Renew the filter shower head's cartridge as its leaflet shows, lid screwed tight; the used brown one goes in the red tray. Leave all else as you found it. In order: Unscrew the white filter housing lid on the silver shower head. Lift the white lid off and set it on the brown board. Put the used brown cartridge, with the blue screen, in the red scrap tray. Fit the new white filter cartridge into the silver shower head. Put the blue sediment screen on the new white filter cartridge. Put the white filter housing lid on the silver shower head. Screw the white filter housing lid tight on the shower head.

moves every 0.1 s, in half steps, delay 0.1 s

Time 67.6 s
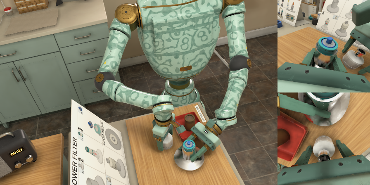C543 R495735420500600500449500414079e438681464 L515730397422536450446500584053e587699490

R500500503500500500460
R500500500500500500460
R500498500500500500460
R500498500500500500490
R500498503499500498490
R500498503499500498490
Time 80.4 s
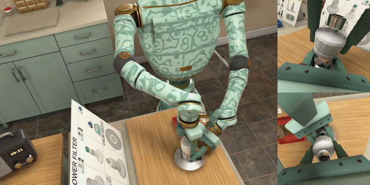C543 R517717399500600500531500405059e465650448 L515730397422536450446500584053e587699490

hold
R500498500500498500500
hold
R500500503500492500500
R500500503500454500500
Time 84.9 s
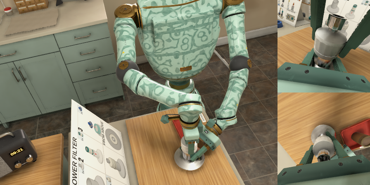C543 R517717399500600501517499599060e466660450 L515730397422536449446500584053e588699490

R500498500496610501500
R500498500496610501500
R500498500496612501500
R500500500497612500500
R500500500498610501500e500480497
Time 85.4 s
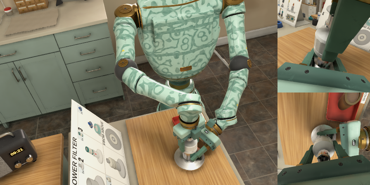C543 R517717400501600501593499536060e465658449 L515730397421536449446500584053e588699490

R500498500497608502500
R500498500497610502500
R500498500498610501500
R500498500498610501500
R500498500498610501500
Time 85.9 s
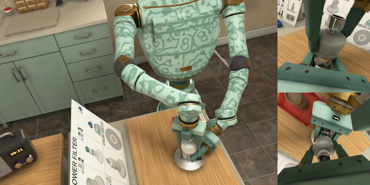C543 R517717399501600500579499439060e465654448 L515730397421536449446499584053e588699490

R500498500498610501500
R498498501498586501500
R498498501498542501500
hold
R500498500
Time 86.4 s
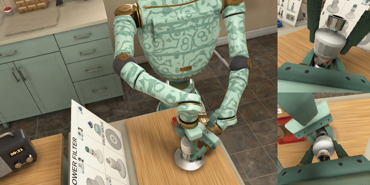C543 R517717399501600500531500405060e465652448 L515730397422536450446500584053e588699490

hold
R500498500500500503511
hold
hold
hold
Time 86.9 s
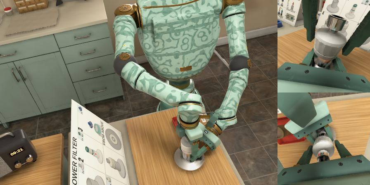C543 R517717399500600500531500405071e466651448 L515730397422536450446500584053e588699489

R500498503500474500500
R500498503502432499500
R500500503503402500500
R500500500501390502500
R501500502500388500500
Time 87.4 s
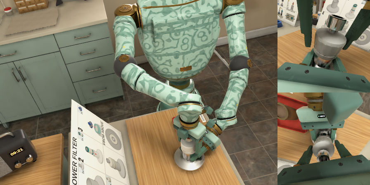C543 R517717399500600500581500442071e465654449 L515730397422536450446500584053e588699489

R501498502500388500500
R498498501501392502500e501506502
R500498503501390502500
R500498503501388502500
R500500503501388502500
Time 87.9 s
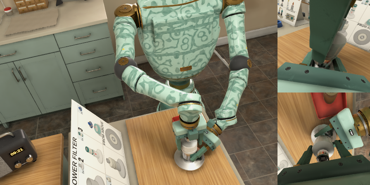C543 R517717399500600500591500541071e465657449 L515730397422536450446500584053e588699489

R501500502501390502500
R501498502501390502500
R498498501503390500500
R500498500502390499500
R500500500500390500500
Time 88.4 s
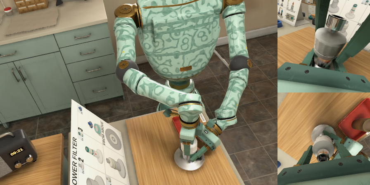C543 R517717399500600500513500599071e466661450 L515730397422536450446500584053e588699490

R500500503500390500500
R500498503501390502500
R498498501501388502500
R501500502500388500500
R501500502500390500500
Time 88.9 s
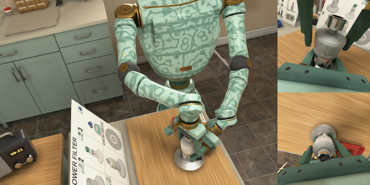C543 R517717399500600500421500562071e467664451 L515730397422536450446500584053e588699490

R500498503500390500500
R500498503501390502500
R500498500500414500500
R500500500500458500500
hold
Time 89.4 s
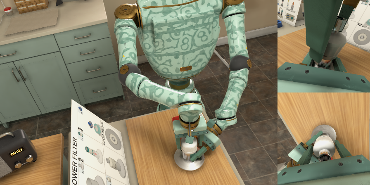C543 R517717399500600500401500487071e467666451 L515730397422536450446500584053e588699490

hold
R501498502500500500460
R501498502500500500460
R502498503500500500460
R502498503500500500490
R501498502499508498490
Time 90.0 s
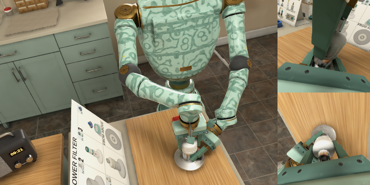C543 R517717399500600500401500486060e467666451 L515730397422536450446500584053e588699490

R501498502499546498490e496490498
R501498502499588498500
R501498502499606498500
R503498500499608498500
R503498500497608500500
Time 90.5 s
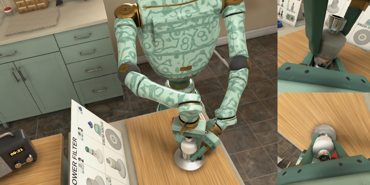C543 R517717399500600500412500548060e467664451 L515730397422536449446500584053e587699490

R503498500497610500500
R501498502497610500500
R501498502497612500500
R501498502497610500500e494484495
R502498499497610500500
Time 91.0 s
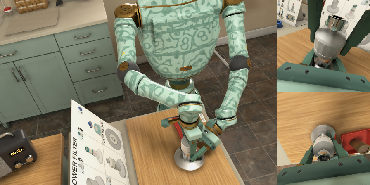C543 R517717399500600501496499600060e466661450 L515730397422536449446500584053e588699490

R502498499497610500500
R500498500496612501500
R500498500496610501500
R500498500496610501500
R500498500497612502500
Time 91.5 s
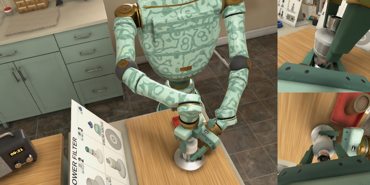C543 R517717400501600501583499555060e465658449 L515730397421535449446500584053e588699490

R500498500498612501500
R500498500498610501500
R500498500497610502500e502482499
R500498500497608502500
R500498500498610501500
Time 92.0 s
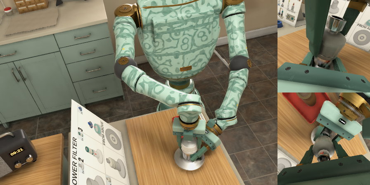C543 R517717399501600500590499457060e465655449 L515730397421535449446499584053e587699490

R498498501498610501500
R498498501498604501500
R500498500498566501500
hold
R503496500500506500500
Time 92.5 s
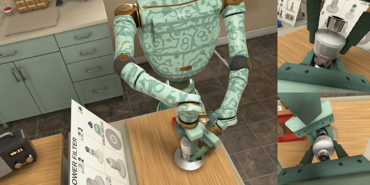C543 R517718399500600500533500406060e465652448 L515730397421536450447499585053e587699489

hold
hold
R503498500499514498500e502490499
R503498500499524498500
R502496499500520500500
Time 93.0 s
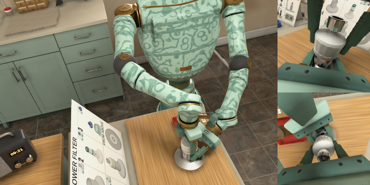C543 R517718400500600500525500403059e465651448 L515730397421536451447500585054e587698489

hold
hold
hold
R502496499499504498519 L500498500497496500526
hold
R501496502
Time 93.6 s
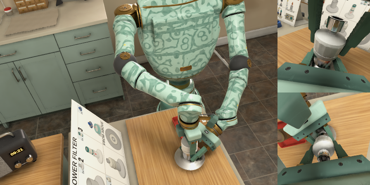C543 R517718399500600500522500402073e466651448 L515730397421536450446500584080e587699490

hold
R498490501 L509496506500500500500
R498470501 L526488516
R501444502 L545480529
R501424502 L559470539
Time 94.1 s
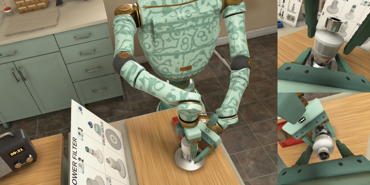C543 R517713399500600500521500402078e465647448 L518729399422536449446500584079e594701493

R500418500 L565462542
R500418500 L563458544
R500428500 L554462538
R498444501 L541470527
R498466501 L524480517
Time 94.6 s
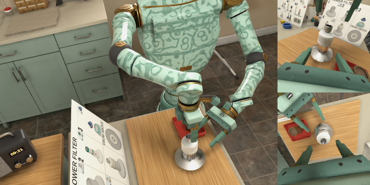C543 R517693399500600500521500402078e464637448 L534719410422536449446501584079e613702501

R498486501 L510490507
hold
hold
R501498502
hold
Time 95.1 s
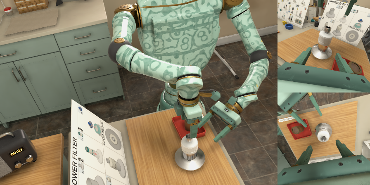C543 R517690399500600500521500402078e464636448 L536718411421536449446500584079e614702502

hold
R501500502 L500496500
hold
hold
R500498500
hold
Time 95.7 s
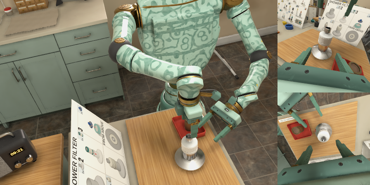C543 R518690399500600500521500402078e464636448 L536717411421536450446500584079e614702502

hold
hold
hold
hold
hold
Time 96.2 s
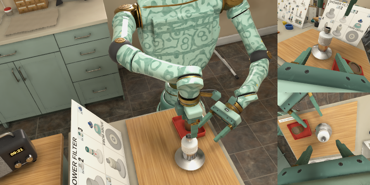C543 R518690399500600500521500402078e465636448 L536717411421536450446500584079e614702502

hold
hold
hold
hold
hold
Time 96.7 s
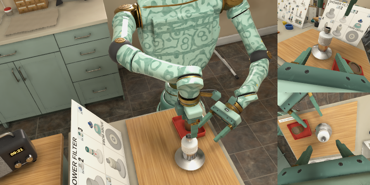C543 R518690399500600500521500402078e465636448 L536717411421536450446500584079e614702502

done
